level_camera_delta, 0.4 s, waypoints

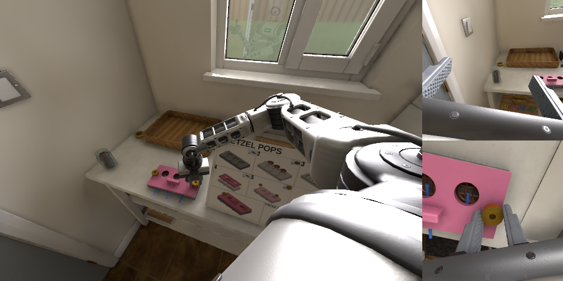R -65 526 323, 0 100 0, 99 0 17, 28. L -518 156 -91, 6 7 100, 93 35 -8, 110. Base. Head -36 42. Camera 579, 0 67 74, 100 0 0

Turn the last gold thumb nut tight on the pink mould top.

R500500500500500500515 B500500500
